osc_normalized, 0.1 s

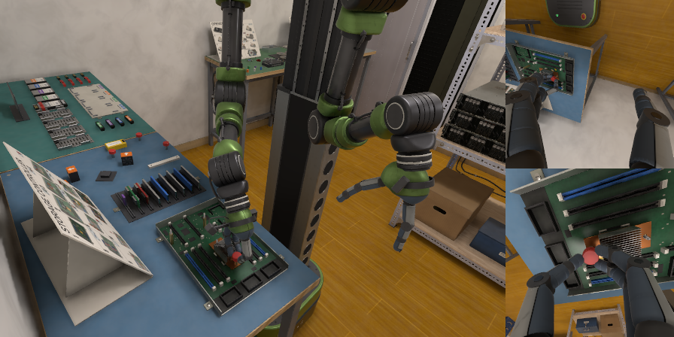R 416 194 58, 2 3 -100, -25 -97 -4, 15, tips 0 -17 145, 12 16 147, -12 14 146. L 257 431 255, 18 -26 -95, 5 97 -25, 126, tips 0 75 145, 12 -74 147, -12 -74 147. Base. Camera 805 569 702, -61 -55 -57, -70 71 7

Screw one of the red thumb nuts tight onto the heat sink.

[0.000, 0.000, 0.006, -0.004, 0.007, 0.055, 0.98, 0.000, -0.050, 0.013, 0.000, 0.038, 0.019, 0.000, 0.026, 0.013, 0.000, 0.000, 0.000, 0.000, 0.000, 0.000, -1.00, 0.000, 0.000, 0.000, 0.000, 0.000, 0.000, 0.000, 0.000, 0.000, 0.000, 0.000, 0.000]
